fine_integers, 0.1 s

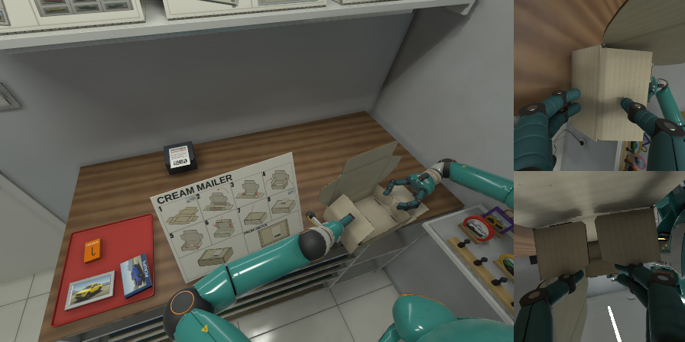R 473 -291 919, -13 96 -24, -99 -11 11, 46, tips 0 -31 145, 12 30 146, -12 34 147. L 428 -45 929, 32 -73 -61, 9 -61 78, 57, tips 0 39 145, 12 -35 146, -12 -34 147. Base. Camera 176 320 1605, 62 -20 -76, -30 -96 1
47328,-29125,91924,-14380,14041,12496,4597,0,-3132,14474,1151,2989,14636,-1151,3360,14670,42831,-4530,92921,22239,2776,3168,5683,0,3946,14505,1152,-3454,14634,-1151,-3439,14663,0,0,0

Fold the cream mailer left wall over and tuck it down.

47197,-29136,91167,-14374,14063,12523,5116,0,-3430,14581,1152,3257,14622,-1152,3392,14672,43041,-5716,91921,22239,2776,3168,4862,0,3446,14505,1151,-2954,14634,-1152,-2939,14663,-6,-6,-3
